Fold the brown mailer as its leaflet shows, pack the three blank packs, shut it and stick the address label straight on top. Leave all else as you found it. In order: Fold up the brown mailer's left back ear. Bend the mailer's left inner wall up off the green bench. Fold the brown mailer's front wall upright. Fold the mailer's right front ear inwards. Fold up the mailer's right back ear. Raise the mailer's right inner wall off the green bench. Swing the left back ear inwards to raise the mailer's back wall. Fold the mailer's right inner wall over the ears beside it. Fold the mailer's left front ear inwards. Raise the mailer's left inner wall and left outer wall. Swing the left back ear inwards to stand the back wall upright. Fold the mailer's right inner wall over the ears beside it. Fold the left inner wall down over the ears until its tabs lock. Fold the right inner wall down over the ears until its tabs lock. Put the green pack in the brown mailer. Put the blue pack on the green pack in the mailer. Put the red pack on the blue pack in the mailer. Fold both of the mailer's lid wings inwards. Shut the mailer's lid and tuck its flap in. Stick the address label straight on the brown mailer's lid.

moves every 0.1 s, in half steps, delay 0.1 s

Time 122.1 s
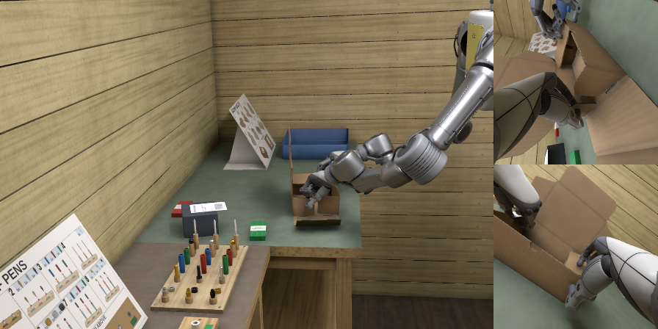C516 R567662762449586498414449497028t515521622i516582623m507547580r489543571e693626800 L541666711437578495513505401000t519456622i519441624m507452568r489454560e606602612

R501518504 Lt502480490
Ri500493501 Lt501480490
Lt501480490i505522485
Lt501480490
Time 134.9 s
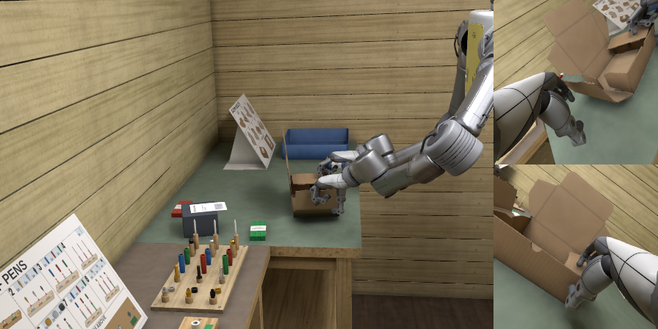C516 R566662762449586499414449497028t515520622i517581623m507547580r489543571e693626799 L553658681480596518578527443028t515480622i517418623m507453581r489456571e616587581

L500492540505512502500
L499488554508518504500
Ri501491500 L498486546510524505500
L498490535511526507500
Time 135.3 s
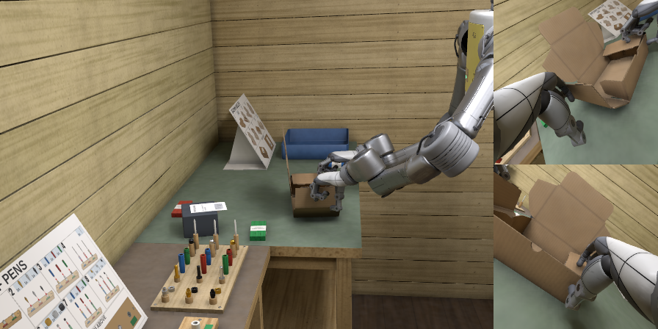C516 R566662762449586499414449497028t515520622i517581623m507547580r489543571e693626799 L553656687480595523573530438028t515480622i516418623m507453581r489456571e614588584

L497494531512526508500
L496498529512526508500
L495502527512526508500
L495506527512526508500
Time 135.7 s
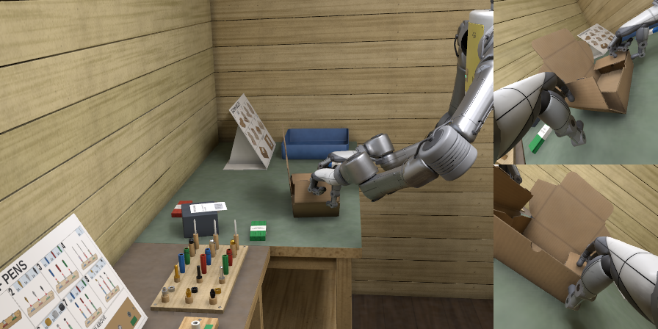C516 R566662762449586499414449497028t515520622i517581623m507547580r489543571e693626799 L552655695480592534558539428028t515480622i516418623m507453581r489456571e615591587

L496510525510526511500
L496514523511524513500
L496518523511524513500
L495518521511524513500
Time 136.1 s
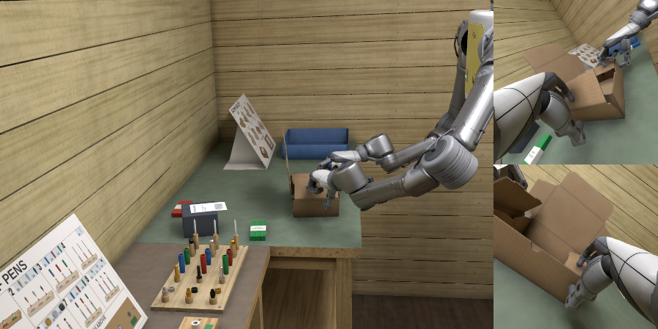C516 R566662762449586499414449497028t515520622i517581623m507547580r489543571e693626799 L551656700481587545539549422028t515480622i516418623m507453581r489456571e618599592

L494520519511524513500
L495516515508518510500i500500501
L499510509
hold
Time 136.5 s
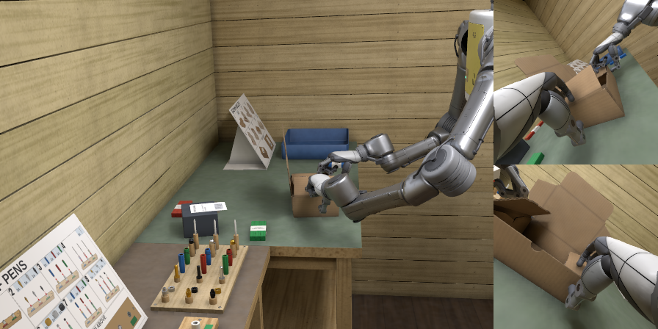C516 R566662762449586499414449497028t515520622i516581623m507547580r489543571e693626799 L550659704481581556521559422028t515480622i516418623m507453581r489456571e620606600

hold
hold
hold
hold
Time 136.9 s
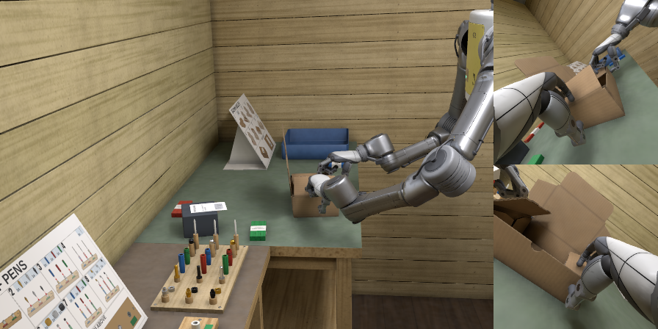C516 R566662762449586499414449497028t515521622i516581623m507547580r489543571e693626799 L550659704481581556520559422029t515480622i516418623m507453581r489456571e620606600

Li500500502
hold
hold
hold
